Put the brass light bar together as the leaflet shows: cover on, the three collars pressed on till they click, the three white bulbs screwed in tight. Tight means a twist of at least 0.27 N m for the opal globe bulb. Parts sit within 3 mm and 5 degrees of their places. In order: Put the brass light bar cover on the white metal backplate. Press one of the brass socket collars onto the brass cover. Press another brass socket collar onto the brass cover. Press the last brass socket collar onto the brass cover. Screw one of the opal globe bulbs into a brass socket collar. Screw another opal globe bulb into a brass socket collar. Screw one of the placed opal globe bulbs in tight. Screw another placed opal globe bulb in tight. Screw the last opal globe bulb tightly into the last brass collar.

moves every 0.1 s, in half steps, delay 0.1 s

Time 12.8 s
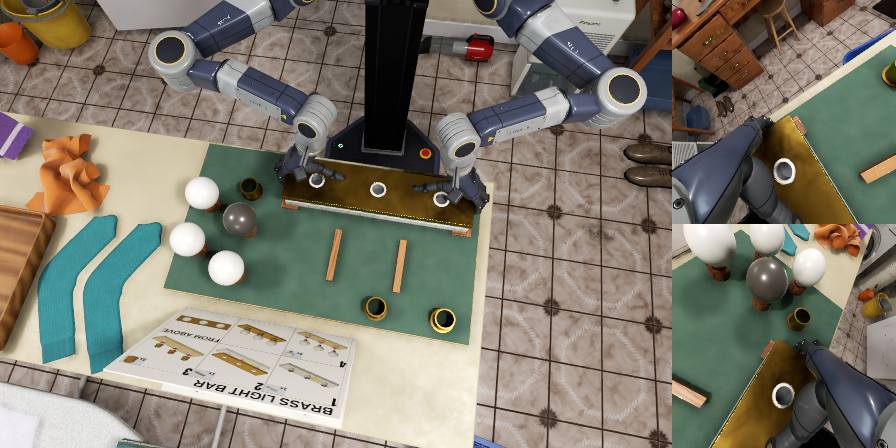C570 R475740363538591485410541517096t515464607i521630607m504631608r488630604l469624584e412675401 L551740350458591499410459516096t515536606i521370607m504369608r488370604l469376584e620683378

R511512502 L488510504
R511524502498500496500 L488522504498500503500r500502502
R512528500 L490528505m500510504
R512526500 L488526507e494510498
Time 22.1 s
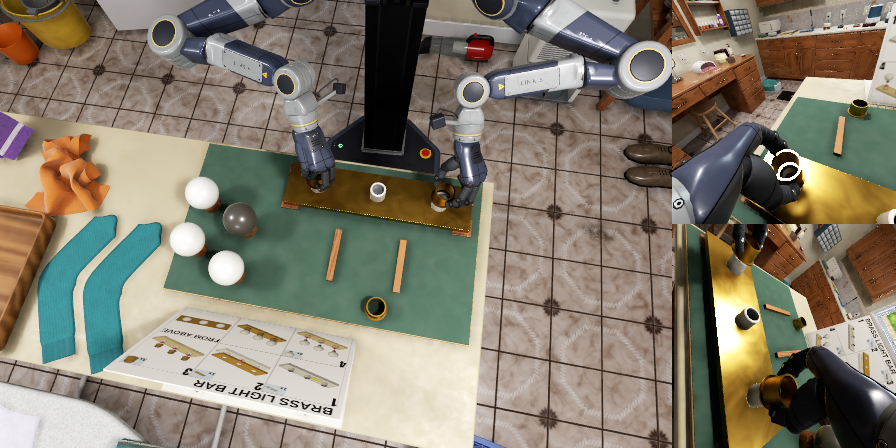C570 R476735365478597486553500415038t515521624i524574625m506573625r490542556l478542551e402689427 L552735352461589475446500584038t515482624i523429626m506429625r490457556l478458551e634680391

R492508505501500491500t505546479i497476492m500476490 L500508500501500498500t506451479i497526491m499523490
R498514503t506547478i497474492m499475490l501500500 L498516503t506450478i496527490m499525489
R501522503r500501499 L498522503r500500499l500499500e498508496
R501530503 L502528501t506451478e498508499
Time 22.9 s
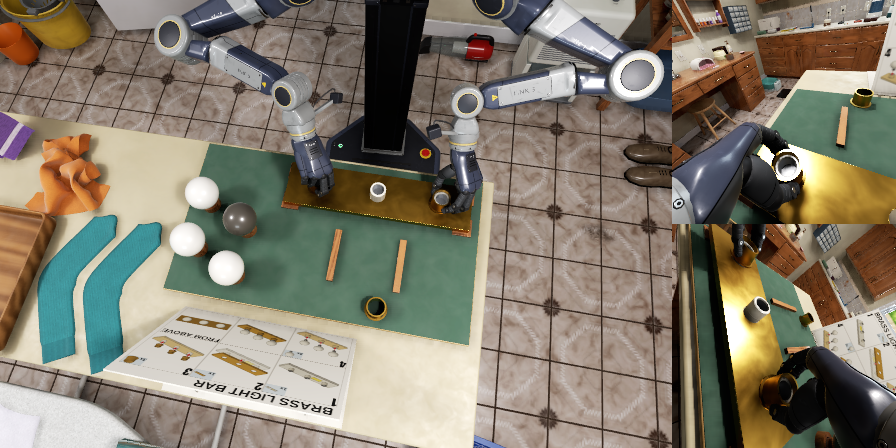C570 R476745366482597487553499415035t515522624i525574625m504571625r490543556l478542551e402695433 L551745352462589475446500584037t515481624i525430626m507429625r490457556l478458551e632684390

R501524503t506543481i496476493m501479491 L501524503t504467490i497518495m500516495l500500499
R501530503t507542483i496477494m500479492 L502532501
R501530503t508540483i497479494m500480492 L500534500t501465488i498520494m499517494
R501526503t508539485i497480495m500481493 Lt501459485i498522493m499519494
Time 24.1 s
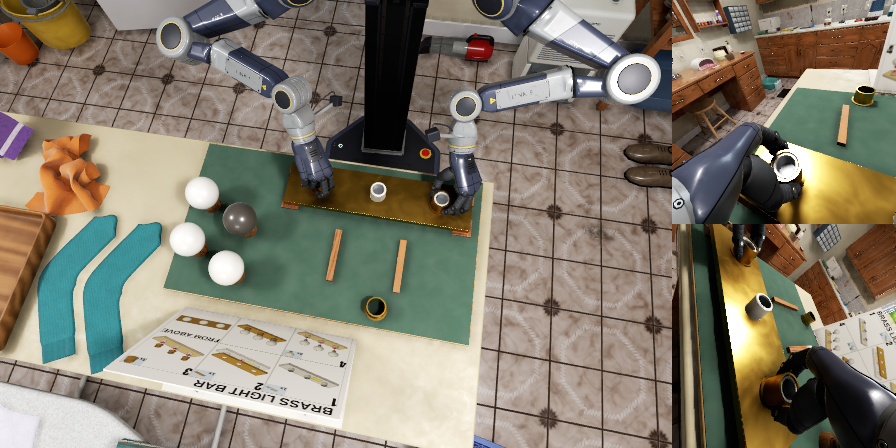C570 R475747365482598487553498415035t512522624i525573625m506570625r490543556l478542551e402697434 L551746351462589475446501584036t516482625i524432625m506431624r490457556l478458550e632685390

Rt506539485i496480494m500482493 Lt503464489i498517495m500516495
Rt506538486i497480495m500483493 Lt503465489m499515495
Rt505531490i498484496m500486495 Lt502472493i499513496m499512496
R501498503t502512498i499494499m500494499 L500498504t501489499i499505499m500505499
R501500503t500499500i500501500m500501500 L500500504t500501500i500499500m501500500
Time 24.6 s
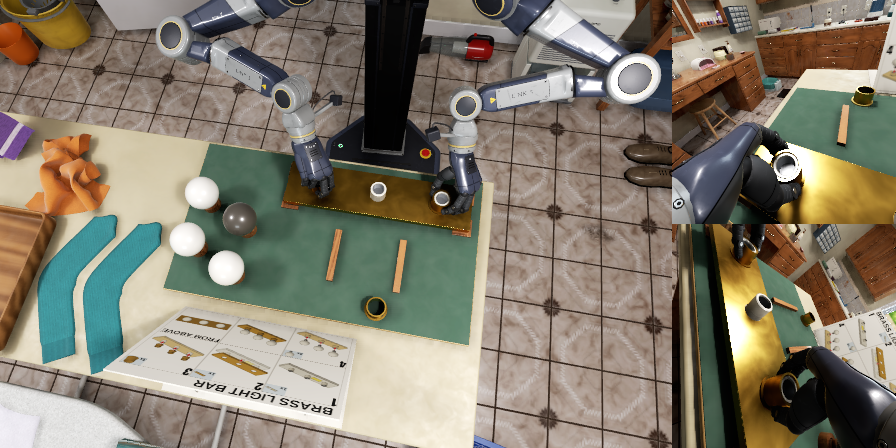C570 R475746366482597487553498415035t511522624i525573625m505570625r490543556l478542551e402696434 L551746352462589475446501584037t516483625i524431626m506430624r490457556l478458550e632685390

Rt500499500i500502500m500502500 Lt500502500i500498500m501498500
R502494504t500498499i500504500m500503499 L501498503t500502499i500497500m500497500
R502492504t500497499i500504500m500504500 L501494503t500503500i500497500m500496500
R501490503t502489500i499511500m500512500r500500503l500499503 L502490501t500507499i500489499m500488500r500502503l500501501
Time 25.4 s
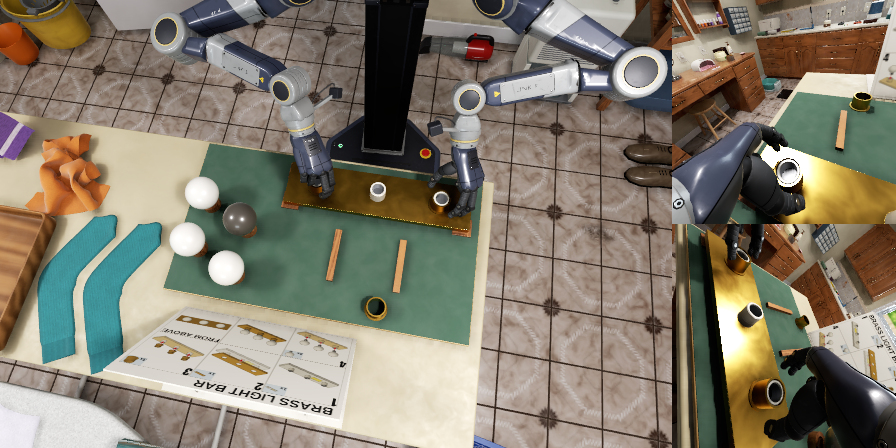C570 R476738365482598487552498415082t514499624i524597626m506595625r490542561l479540556e401692431 L552739352462589475446500584080t515501625i524407626m507406626r490459561l479461555e633682391

R534462424510536480500i500499500m500501500r500498503l500500502 L541448481500496500500t500501500r500500502l500500503e532450535
R543490407509542475500r500500502l500500502 L565466468501494498500r500500502
R544504398508544472500r500500502e559526419 L579476462501494498500r500500502l500500502
R544506398506546473500e561520427 L581484462500494500500r500500502
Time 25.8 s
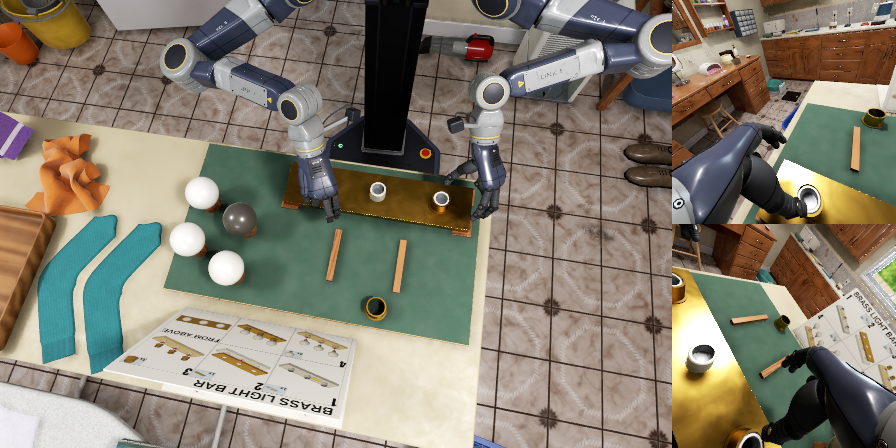C570 R484732347497600498525499403086t514496624i524597626m506597625r490540565l478540559e409693413 L562729346463590475444500583086t515504624i524403625m507403625r490459563l478461558e639672398

R543506399501546472500e562520437 L580486464500494500500r500500502
R541506398498546473500e564520444 L579486462501494498500
R540506400497546472500e567518448 L580486461501494498500r500500501l501500500
R540508400494546472500e568516453 L580486461501492498500
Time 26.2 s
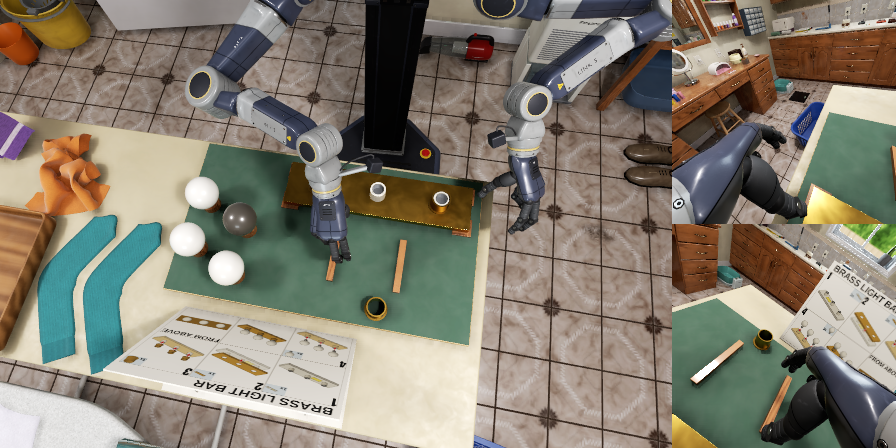C570 R495733324518598499490500400086t514496624i524597626m506597625r490540566l478540559e423697398 L580727337465590474440500580086t515504624i524403625m507403625r490460565l478461559e646663412

R540510400491546473500e573514456 L578486464
R541510403488546474500e575510460 L573486464500494500500
R537516412486542477500e574508466 L565488468498494499500
R531522425487536480500e568508475 L554490475498496499500
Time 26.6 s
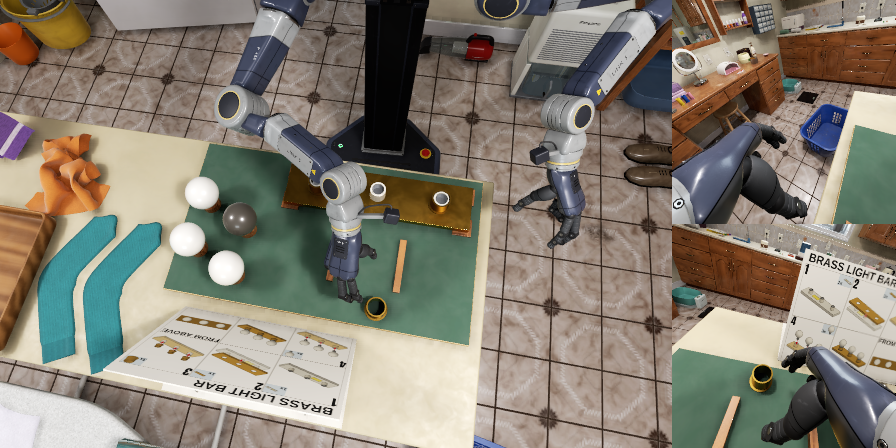C570 R505735301535592484457501410086t514496624i524597626m506597625r490540566l478540559e439700388 L597724328467590473436499577086t515504624i524403625m507403625r490459566l479461559e647657420

R521528445490524489500e554504482 L543492480
R512530467493510496500 L533492486
R502518485496502500500 L516494494
hold
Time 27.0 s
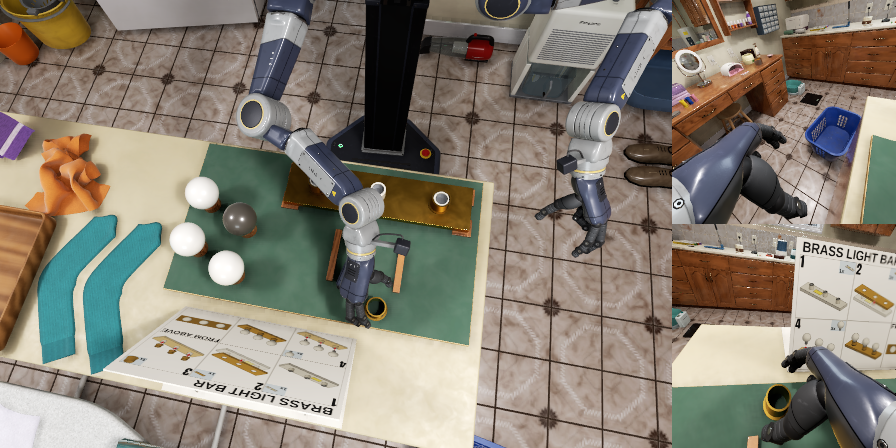C570 R510741290540588475445501417086t514496624i524597626m506597625r490540566l478540559e451701384 L607723324467590472435500576086t515504624i524403625m507403625r490459566l479461559e647655423

L498498503
hold
hold
R499500502
hold
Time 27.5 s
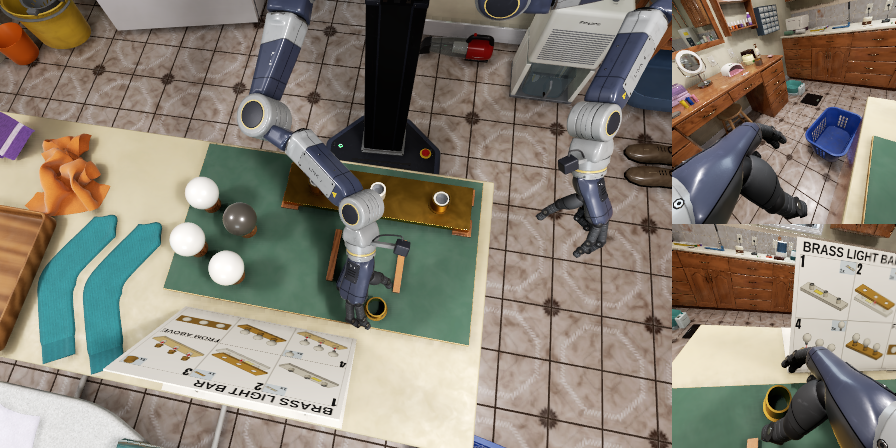C570 R510741290539588474445500417086t514496624i524597626m506597625r490540566l478540559e451701384 L607723324467590472435500576086t515504624i524403625m507403625r490459566l479461559e647655423

L496498502
hold
hold
hold
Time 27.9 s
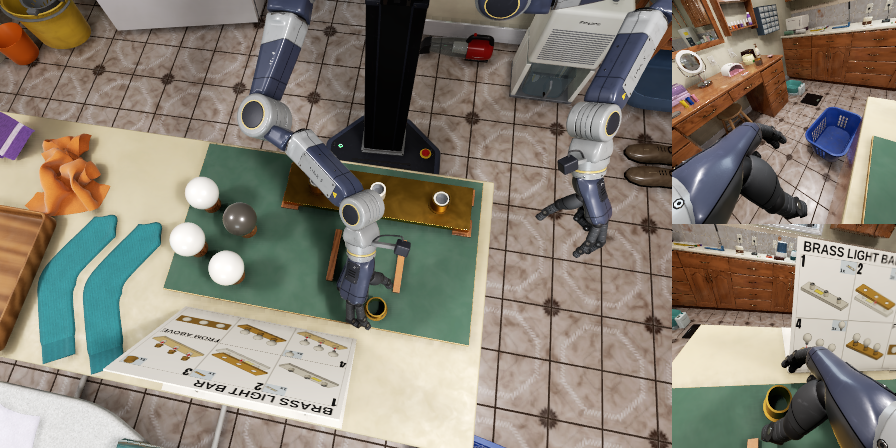C570 R510741290539588474445500417086t514496624i524597626m506597625r490540566l478540559e451701384 L607723324467590472435500576086t515504624i524403625m507403625r490459566l479461559e647655423

R496520502t501509501i500493500m500492500
R494542501t501514501i500489500m500488500
R497544501i500489500m500488500
R497534501t500510500i500489500m500488500
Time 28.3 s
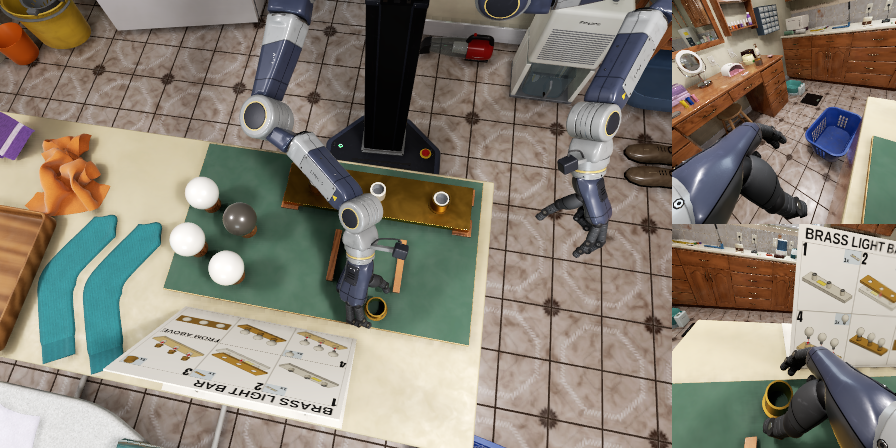C570 R510747289539588474445500417068t515506625i524589626m506588625r490540566l478540559e452703385 L607723324467590472435500576086t515504624i524403625m507403625r490459566l479461559e647655423

R498524503t500509500i500489500m500488500
R500514504t500509500i500489500m500488500
R501506503t500509500i500488500m500490500
Rt500509500i500494500m500495500
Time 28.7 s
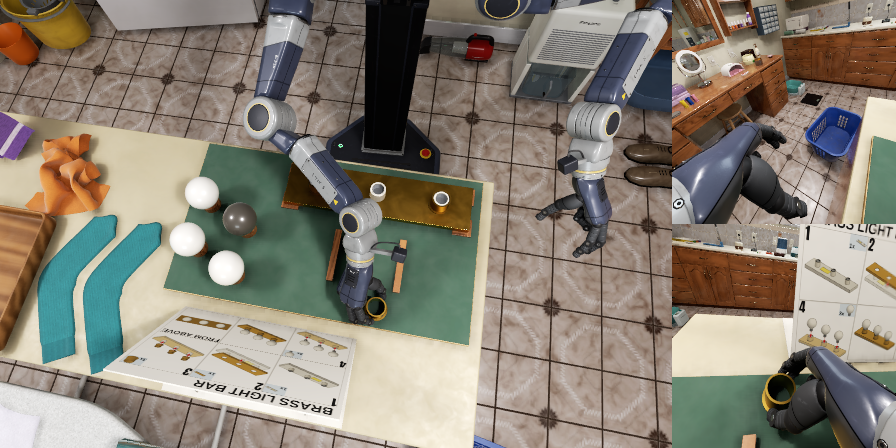C570 R510752289539588474445500417044t515517625i524576626m506574625r490540566l478540559e453705386 L607723324467590472435500576086t515504624i524403625m507403625r490459566l479461559e647655423

Rt500499500i500499500m500499500
R497496505t500507498i499497499m500496498r500500499l500500499
R498480515t501515496i499493498m500492497r500500497l500500497e488492500
R499462531t501521495i499490498m500490497l501500497
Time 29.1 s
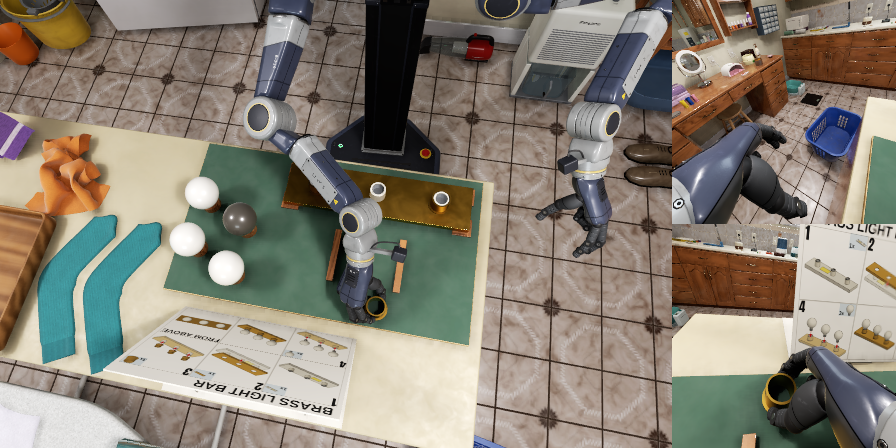C570 R510752290539588474445500417040t515517625i524573626m506572625r490540566l478540559e453705386 L607723324467590472435500576086t515504624i524403625m507403625r490459566l479461559e647655423

R499452561500496500500r500500497
R501454591500492500500t502520496i499488498m500490498r500500497l501501498e448516529 L498498503
R501462610500490500500l501501498e446522537
R502468620500490500500r500500497l500500498e451526543
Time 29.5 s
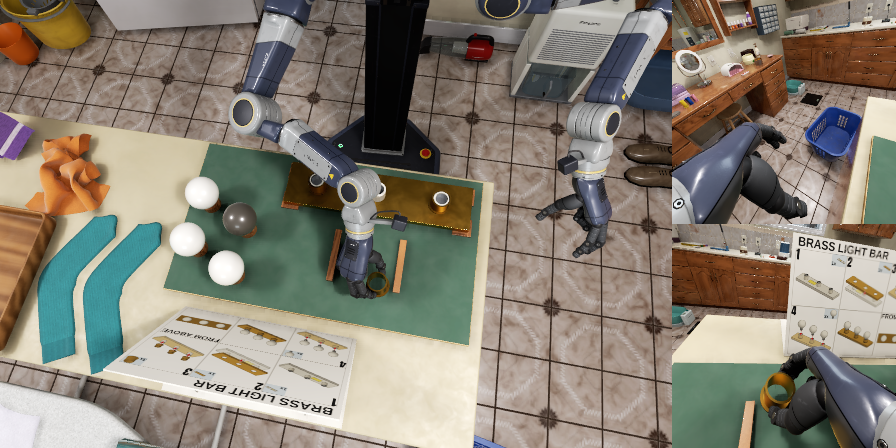C570 R510742305540588475448499415038t515519624i524572626m506571625r490540562l479540556e444707390 L607723324467590472435500576086t515504624i524403625m507403625r490459566l479461559e647655423

R502472623501490498500r500500497l500500498e459526545
R504476624503488499500e465524544
R504478624502488501500r500501497l500501498e469522542
R503478621502490501500e475520539
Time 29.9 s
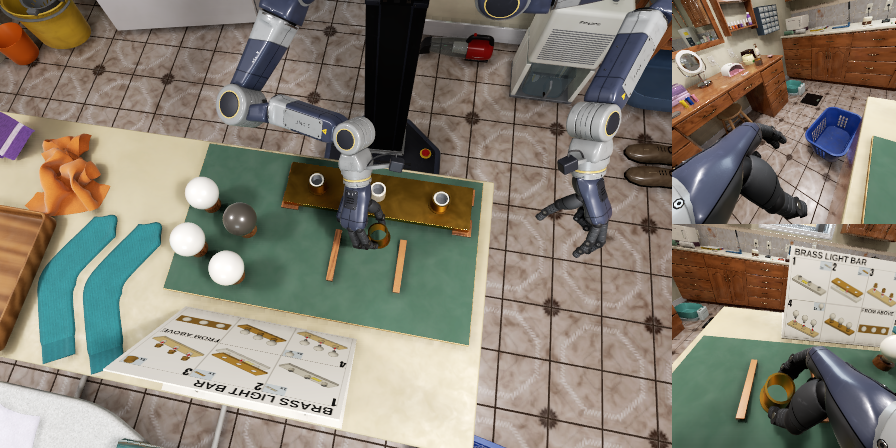C570 R511736332542588478455500411037t515519624i524572626m506571625r490540559l479540553e434713400 L607723324467590472435500576086t515504624i524403625m507403625r490459566l479461559e647655423

R501482610502490501500e480516535
R501492595500492500500r500501499l500501499e485514531
R502502570501494498500
R501510546
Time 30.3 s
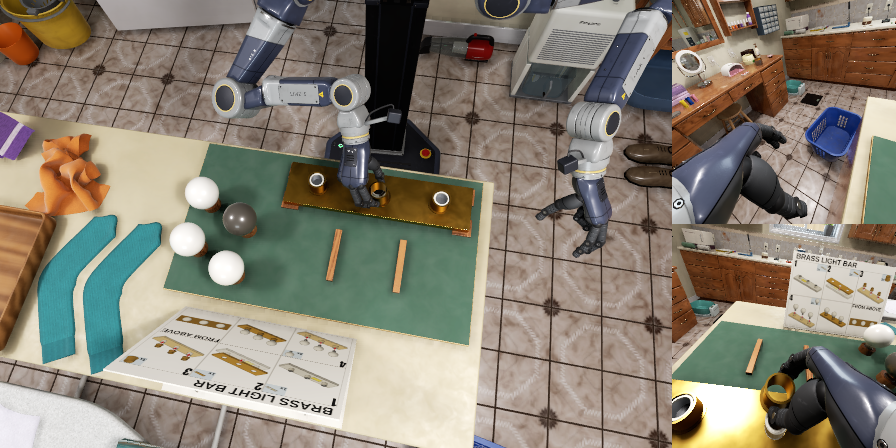C570 R512733355543588480460499408037t515519624i524572626m506571625r490541557l478542552e430717408 L607723324467590472435500576086t515504624i524403625m507403625r490459566l479461559e647655422

R500508526r499501499
hold
hold
hold
hold
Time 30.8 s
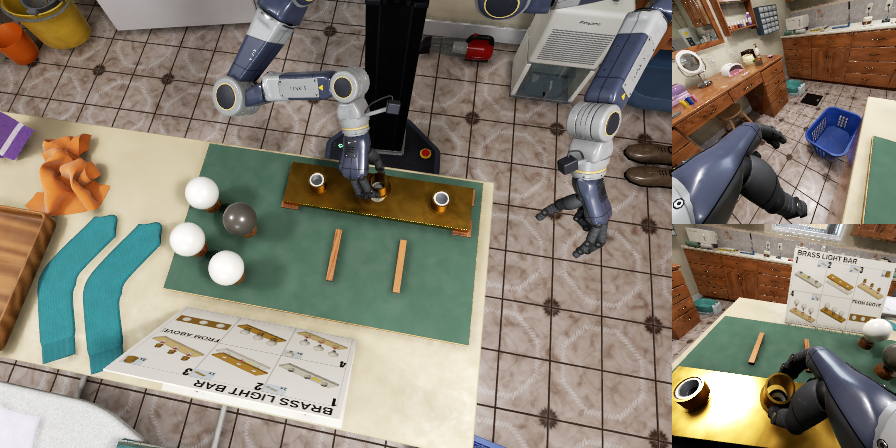C570 R512735359544588482461500408037t515519624i524572626m506571625r490542556l478542551e429719411 L607723324467590472435500576086t515504624i524403625m507403625r490459566l479461559e647655422

hold
R496500502
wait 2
R499500502
hold
R499500502501500503500t504525494i498486497m499488496
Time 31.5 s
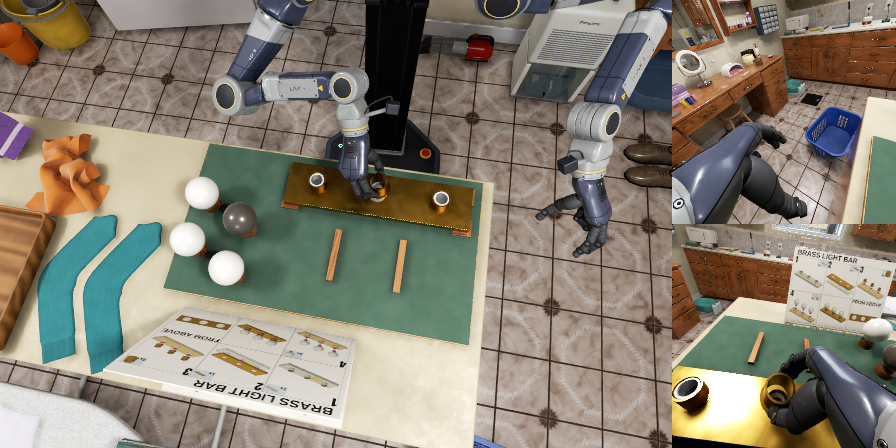C570 R512735359544588482461500408037t515519624i524572626m506571625r490542556l478542551e429719412 L607723324467590472435500576086t515504624i524403625m507403625r490459566l479461559e647655422

R501504503504500509500t505540486i497479494m499481492r500500501
R501510503506500516500t506548479i497474491m499477489r500501500
R501516503506500513500t506549478i497473490m499476489
R501520503t506549478i496472490
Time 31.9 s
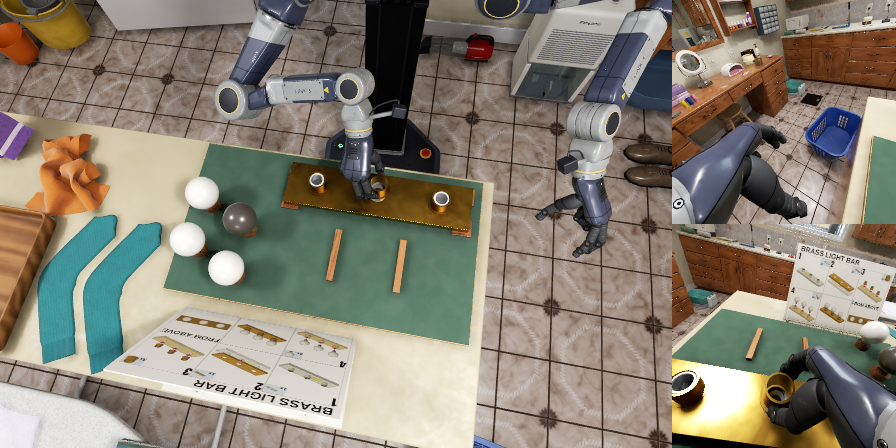C570 R512737359537592485461500408036t516520624i525571626m506570625r490543556l478542551e431718408 L607723324467590472435500576086t515504624i524403625m507403625r490459566l479461559e647655422

R498528503e494504510
R498534503t505547479i496473491m500477490e490504515
R499534502t504544482i498475492m501479491
R497532501t503541484i498476492m501481492
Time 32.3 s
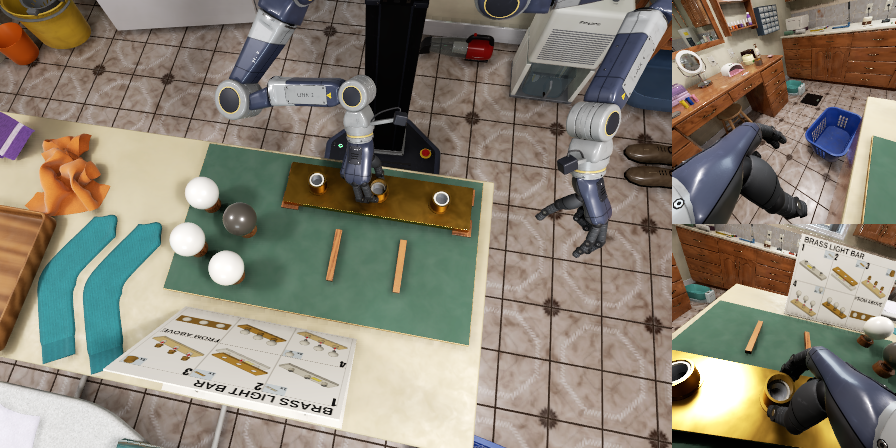C570 R512744359536592485461500408036t517520624i523572626m504569625r490543556l478542551e431718409 L606723324467590472435500576086t515504624i524403625m507403625r490459566l479461559e647655422

R499528502t502539486i498478493m501482493
R499528502t502537487i498480494m500483494
R499534502
R502536501t502537488i497481495
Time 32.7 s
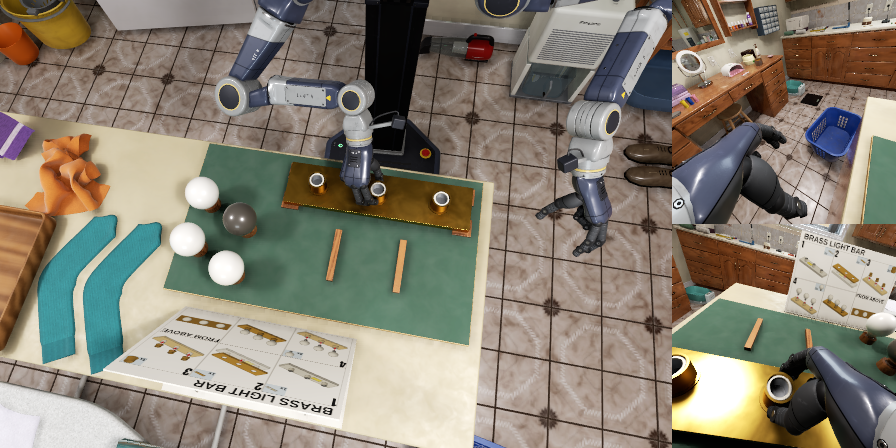C570 R512747359536592484461499408036t517518624i525570625m506568624r490543556l478542551e430720412 L606722324467590472435500576086t515504624i524403625m507403625r490459566l479461559e647655422

Rt502542485i497479494m499482494
Rt504548481i496477493m499480493
R502522504t504550479i496475492m499479493
R502510504t504551478m499479492
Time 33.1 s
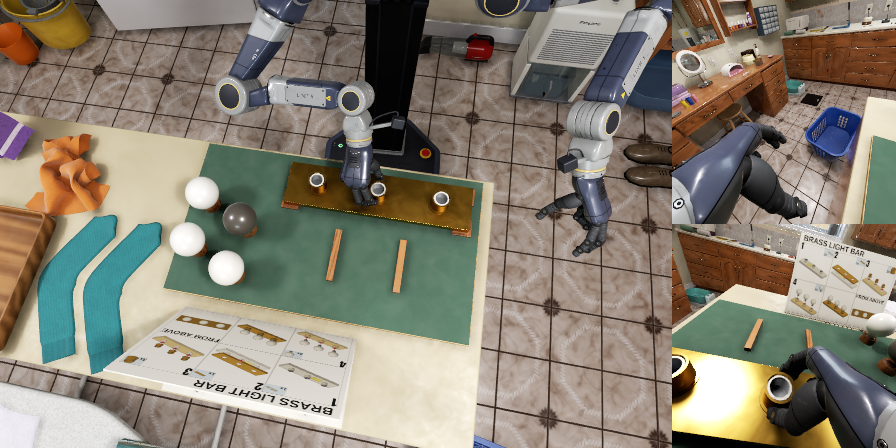C570 R512747359536592483461498408036t517517624i524570625m506568623r490543556l478542551e430720413 L606723324467590472435500576086t515504624i524403625m507403625r490459566l479461559e647655422

R501502503t504550479e503496492
R501498503e501494491
R500496504t505547481i498477492m500480492
Rt505545483i498478493m500481493
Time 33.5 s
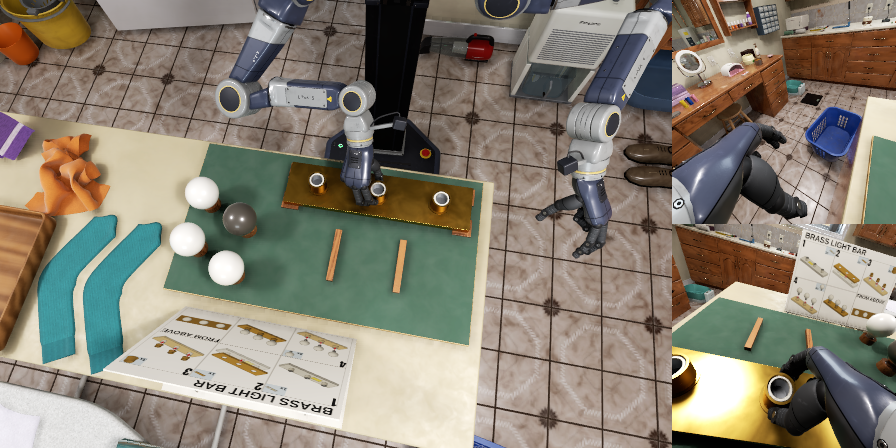C570 R512747359535592485461500408036t515518624i523570625m505568624r490543556l478542551e430720411 L606723324467590472435500576086t515504624i524403625m507403625r490459566l479461559e647655422

Rt504542485i498479493m500482493
Rt504540487i498481494m500483494
Rt503530492i498486496m500488496
R501502503t501510499i499495499m500496499
R501504503t500499500i500501500m500501500
R500502504t500498500i500502500m500502500
R500500504t500497499i500503500m500503500
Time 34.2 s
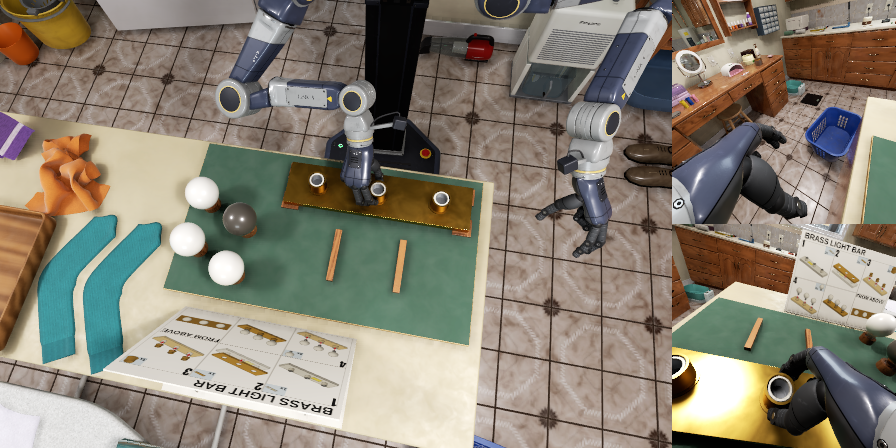C570 R512747359535592485461500408039t515516625i524571625m505568624r490543556l478542551e430720411 L606722324467590472435500576086t515504624i524403625m507403625r490459566l479461559e647655422

R501496503t500496499i500503500m500504500
R499488502t500492500i500511500m500513501r500498503l501498503
R499466502t500487500i500518500m501524500r500499503l500499503
R493444500500496500500t500481500i500524499m501527500r500498507l501498505
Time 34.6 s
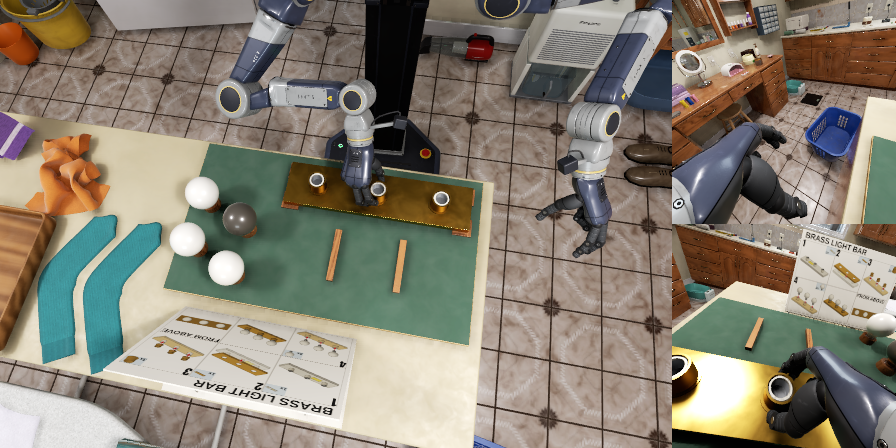C570 R512745359536592485461500408049t515512624i524576626m505575624r490543557l478542552e431720411 L607723324467590472435500576086t515504624i524403625m507403625r490459566l479461559e647655422

R466432497505476503500t500481499i500518500m501522500r500500504l500499503e459458490
R436432497510452506500r500500504
R410450497513438509500t500495499i500506499r500500502l500500502
R393472496515430510500m500501500r500500502
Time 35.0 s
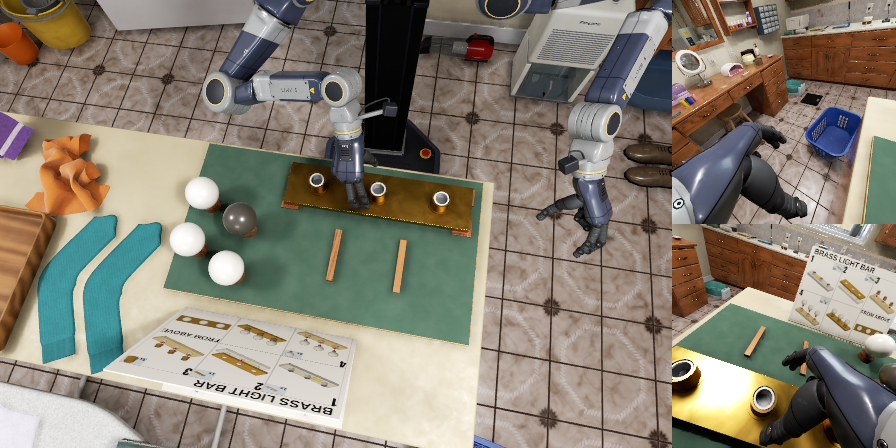C570 R505732359535594496479503402096t515490624i524602626m506603625r490541563l478540556e422711410 L607723324467590472435500576086t515504624i524403625m507403625r490459566l479461559e647655422

R387480494513428513500i500502499r500500502
R387480494512428515500l501500502
R389480495511428516500r500499501
R389480495508426517500r500499501
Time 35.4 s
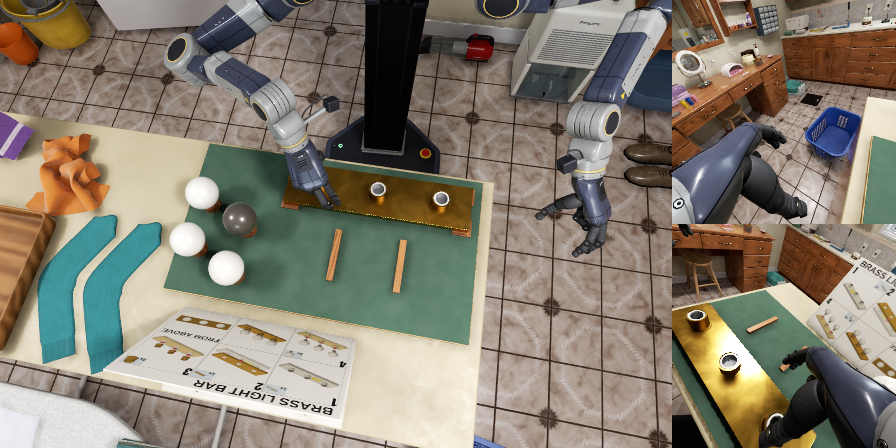C570 R480727358520596521531514406096t515490623i524604625m506604625r490541565l478540558e406698423 L606722324467590472435500576086t515504624i524403625m507403625r490459566l479461559e647655422

R388480497505424518500
R387480502503426518500
R387482502499426521500e491452487
R387482502496426521500e492452490
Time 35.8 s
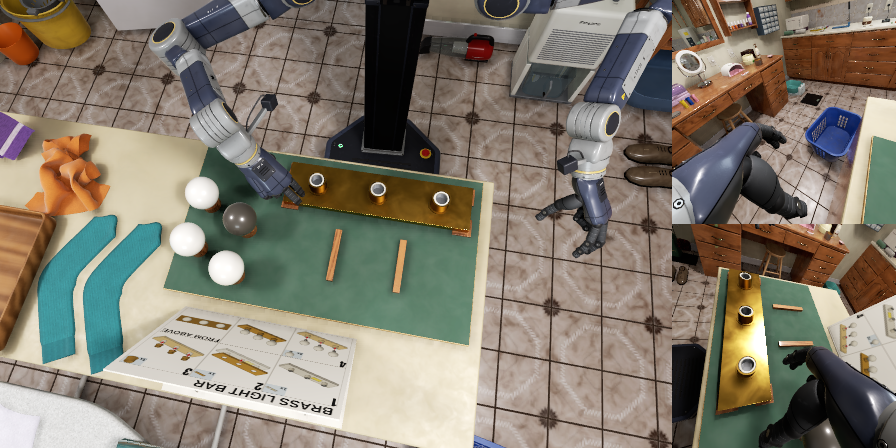C570 R454722358492595529573525437096t515490623i524604625m506604625r490540566l479540560e403689423 L606723324467590472435500576086t515504624i524403625m507403625r490459566l479461559e647655422

R388482504494426520500e493462496
R387484506493428519500e491466506
R392488505491434518500e491470511
R402492504490440515500e492478512
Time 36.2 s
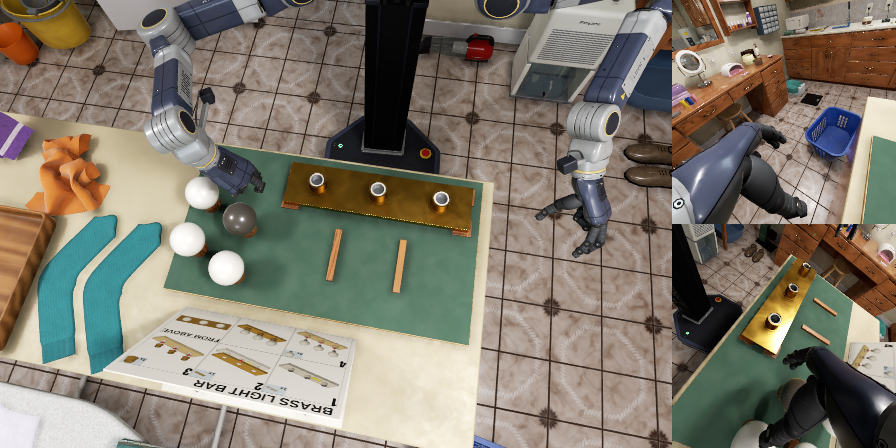C570 R428719357466593512592536483096t515490623i524604625m506604625r490540566l479540560e400680423 L606723324467590472435500576086t515504624i524403625m507403625r490459566l479461559e647655422

R424502504494460510500e494488513
R446510503497482505500
R468510501
hold
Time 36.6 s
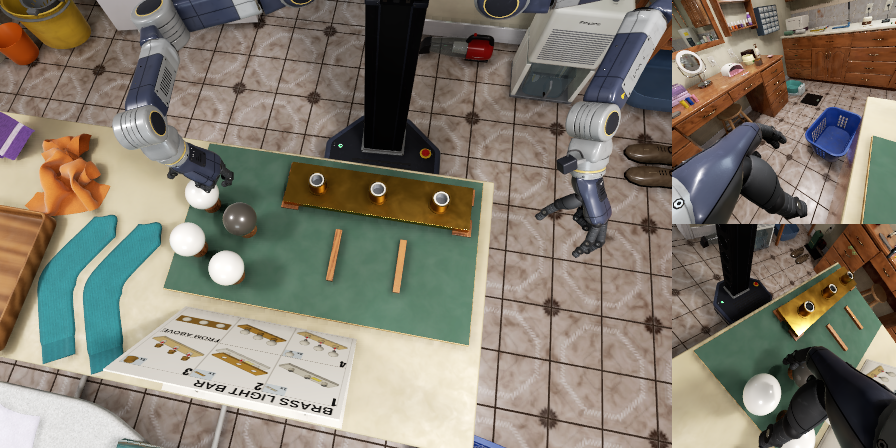C570 R410719357458591496590543509096t515490623i524604625m506604625r490540566l479540560e399677426 L606723324467590472435500576086t515504624i524403625m507403625r490459566l479461559e647655422

hold
hold
hold
hold
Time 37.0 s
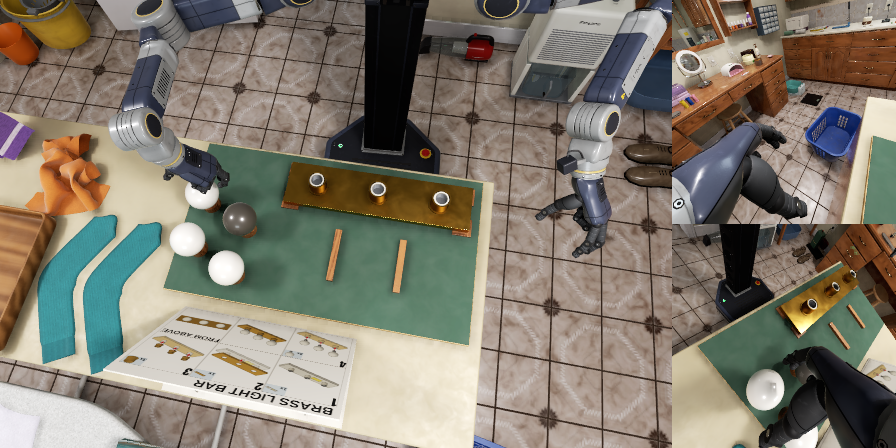C570 R409719357457590496590543509096t515490623i524604625m506604625r490540566l479540560e399677426 L606723324467590472435500576086t515504624i524403625m507403625r490459566l479461559e647655422

hold
R503498502
hold
hold
hold
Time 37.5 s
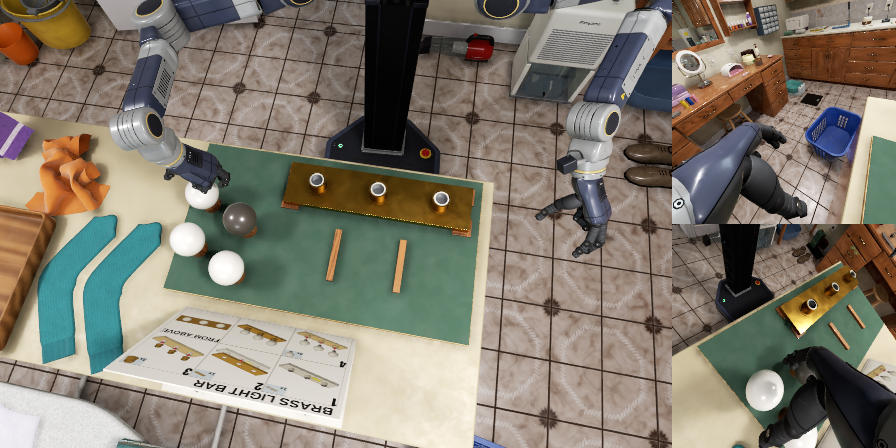C570 R409719357457590496590543509096t515490623i524604625m506604625r490540566l479540560e399677426 L606723324467590472435500576086t515504624i524403625m507403625r490459566l479461559e647655422

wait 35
R499526502t500506501i500497501m500499500
R499554502t500512503i500493502m500495501r500500499l500500499
R494566501t500504501i500496501m500496500r501500500l500499500
R490566501499500497500t500506501i500497500m500497500r500500499e504528505
